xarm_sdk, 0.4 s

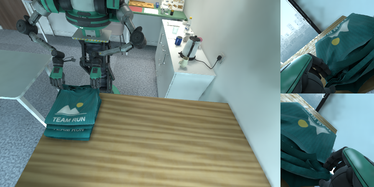R 402 -146 100, 18 0 -98, 98 8 18, 29, tips 15 25 124, 21 69 125, 4 69 125, -13 69 121, -27 71 110. L 372 80 101, 19 1 -98, -98 -6 -19, 28, tips 15 -25 124, 21 -68 125, 4 -69 125, -13 -69 122, -27 -71 109. Base. Camera 1034 362 829, -64 7 -76, -2 99 10
right.set_servo_cartesian([401.9, -145.6, 100.2, 169.4, 0.8, 94.4])
right.set_gripper_position(255)
right.move_thumb(15.0, 24.9, 124.2)
right.move_index(21.1, 68.8, 125.4)
right.move_middle(4.2, 68.5, 125.3)
right.move_ring(-12.5, 68.7, 121.5)
right.move_little(-27.4, 70.7, 109.6)
left.set_servo_cartesian([372.3, 79.9, 100.6, -168.9, 0.0, -86.5])
left.set_gripper_position(247)
left.move_thumb(15.1, -25.5, 124.1)
left.move_index(21.3, -68.2, 125.1)
left.move_middle(4.0, -68.5, 125.3)
left.move_ring(-12.6, -68.8, 121.6)
left.move_little(-27.3, -70.9, 109.1)
base.move(0.0, 0.0, 0.0)

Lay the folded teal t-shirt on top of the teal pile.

right.set_servo_cartesian([384.0, -146.9, 100.7, 172.2, 0.9, 94.4])
right.set_gripper_position(256)
right.move_thumb(15.4, 24.9, 124.0)
right.move_index(21.2, 69.0, 125.5)
right.move_middle(4.3, 68.8, 125.3)
right.move_ring(-12.5, 70.0, 121.5)
right.move_little(-27.4, 72.1, 109.6)
left.set_servo_cartesian([358.2, 78.6, 101.4, -171.7, -0.1, -86.5])
left.set_gripper_position(263)
left.move_thumb(15.0, -24.1, 124.2)
left.move_index(21.2, -69.0, 125.2)
left.move_middle(4.0, -68.8, 125.2)
left.move_ring(-12.5, -69.3, 121.7)
left.move_little(-27.3, -71.3, 109.1)
base.move(0.1, 0.0, 0.0)
